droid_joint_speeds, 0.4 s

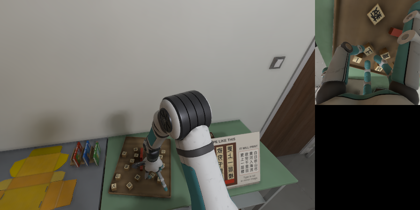R joints -13 33 121 0 26 61, 488 102 57, 0 0 -100, 68 -73 0, 35, tips 0 -25 147, 111 -36 131, 15 20 146, -15 21 147, -113 -37 129. Torso joints 693. Base. Camera 28 170 876, 80 -16 -58, -20 -98 0

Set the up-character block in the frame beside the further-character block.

[0.01, 0.12, -0.05, 0.00, -0.07, -0.01, 0.78, 0.000, 0.003, 0.000, 0.000, 0.000, 0.000, 0.000, 0.000, 0.000, 0.000, 0.000, 0.000, 0.000, 0.000, 0.000, 0.000, 0.000, 0.000, 0.000]
